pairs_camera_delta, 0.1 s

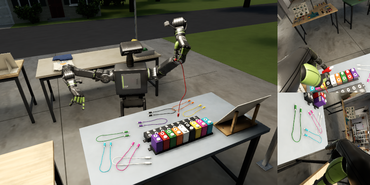R -426 97 1285, -19 98 5, 89 19 -42, 72, tips 15 -12 123, 15 106 124, 6 43 74, -10 40 66, -21 39 60. L 227 -200 1106, -27 91 32, -47 -41 78, 0, tips 15 -37 124, 16 -58 125, 7 -45 63, -10 -42 56, -22 -42 51. Base. Camera 935, -4 -87 -49

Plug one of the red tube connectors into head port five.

R: position x=+0 y=+0 z=+0 grip=-1 thumb thumb_x=+0 thumb_y=+0 thumb_z=+0 index index_x=+0 index_y=+0 index_z=+0 middle middle_x=+0 middle_y=+0 middle_z=+0 ring ring_x=+0 ring_y=+0 ring_z=+0 little little_x=+0 little_y=+0 little_z=+0 | L: position x=+0 y=+0 z=+0 grip=-1 thumb thumb_x=+1 thumb_y=-14 thumb_z=-5 index index_x=+2 index_y=+13 index_z=-5 middle middle_x=+0 middle_y=+0 middle_z=+0 ring ring_x=+0 ring_y=+0 ring_z=+0 little little_x=+1 little_y=+0 little_z=+0 | base forward=+0 left=+0 turn_left=+0.0
